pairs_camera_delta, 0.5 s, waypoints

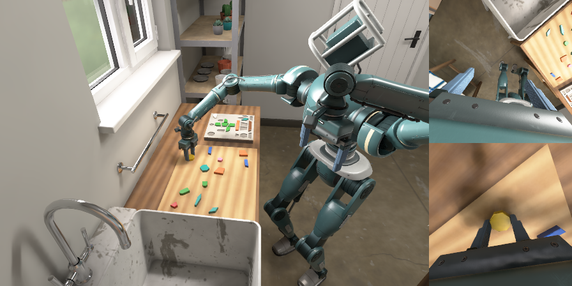R -131 69 1388, 3 81 58, 51 -52 69, 42. L 283 29 697, 3 81 58, -44 -51 74, 110. Base. Camera 887, -3 -81 -58

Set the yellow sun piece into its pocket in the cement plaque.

R: position x=+1 y=-15 z=-8 rotation rx=+0.0 ry=-0.2 rz=-0.2 grip=-11
